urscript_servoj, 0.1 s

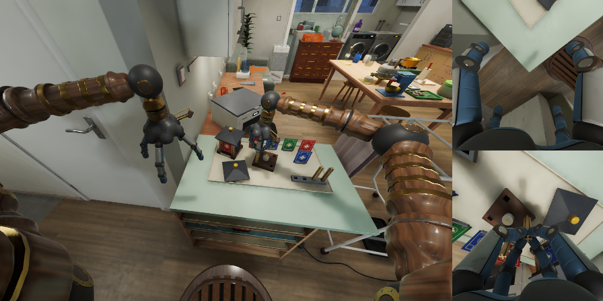R joints 37 88 -92 93 88 -88 -13, 732 -153 144, 0 1 -100, 36 93 1, 8, tips 0 -14 178, 14 0 178, 0 14 178, -14 0 177. L joints 60 98 -76 129 105 -95 160, 514 233 297, 0 0 -100, 0 -100 0, 195, tips 0 110 179, 110 0 179, 0 -110 179, -110 0 179. Torso joints 263. Base. Camera 117 5 730, 71 3 -70, 5 -100 0
servoj([0.6456, 1.5342, -1.6016, 1.6221, 1.5350, -1.5283, -0.2237]) # right
rq_move(244) # right
set_thumb([0.000, -0.014, 0.178]) # right
set_index([0.014, 0.000, 0.178]) # right
set_middle([0.000, 0.014, 0.178]) # right
set_ring([-0.014, 0.000, 0.177]) # right
servoj([1.0528, 1.7135, -1.3338, 2.2519, 1.8290, -1.6617, 2.7978]) # left
rq_move(0) # left
set_thumb([0.000, 0.110, 0.179]) # left
set_index([0.110, 0.000, 0.179]) # left
set_middle([0.000, -0.110, 0.179]) # left
set_ring([-0.110, 0.000, 0.179]) # left
set_torso([0.263])
set_base([0.000, 0.000, 0.0000])

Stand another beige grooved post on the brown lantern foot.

servoj([0.6452, 1.5202, -1.6293, 1.6157, 1.5207, -1.5024, -0.2280]) # right
rq_move(255) # right
set_thumb([0.000, 0.011, 0.161]) # right
set_index([-0.024, -0.001, 0.148]) # right
set_middle([0.001, -0.022, 0.149]) # right
set_ring([0.022, 0.000, 0.149]) # right
servoj([1.0509, 1.7117, -1.3380, 2.2495, 1.8256, -1.6607, 2.7965]) # left
set_torso([0.264])
set_base([0.000, 0.000, 0.0004])
